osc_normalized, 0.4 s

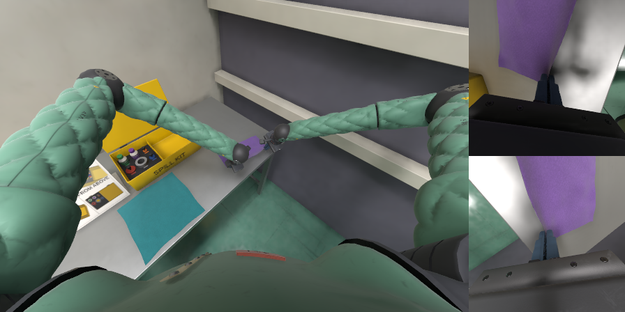R 745 -261 25, 35 17 -92, 83 40 39, 2. L 635 -34 25, 35 17 -92, -83 -40 -39, 2. Base. Head -5 52. Camera 141 -10 752, 61 -5 -79, -9 -100 0

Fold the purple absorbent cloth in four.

[-0.002, -0.002, -0.004, 0.000, 0.000, 0.000, 0.63, 0.000, -0.003, -0.004, -0.001, -0.003, 0.001, 0.63, 0.000, 0.000, 0.000, 0.000, 0.000]
